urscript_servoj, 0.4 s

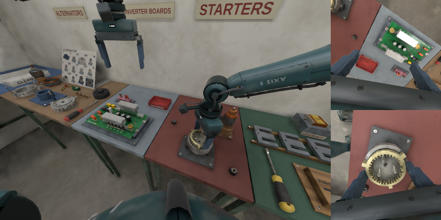R joints 124 27 -128 114 -67 62 -32, 398 -114 105, -1 -1 -100, 98 20 -1, 83. L joints 135 26 -118 72 -51 98 -141, 498 179 343, 0 0 -100, 0 100 0, 110. Torso joints 325. Base. Camera 114 7 463, 77 6 -63, 8 -100 0
servoj([2.1696, 0.4788, -2.2286, 1.9816, -1.1724, 1.0840, -0.5501]) # right
rq_move(62) # right
servoj([2.3603, 0.4610, -2.0609, 1.2612, -0.8917, 1.7145, -2.4674]) # left
rq_move(0) # left
set_torso([0.325])
set_base([0.000, 0.000, 0.0000])

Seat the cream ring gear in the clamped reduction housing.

servoj([2.1535, 0.4748, -2.2359, 1.9827, -1.1909, 1.0700, -0.5494]) # right
rq_move(72) # right
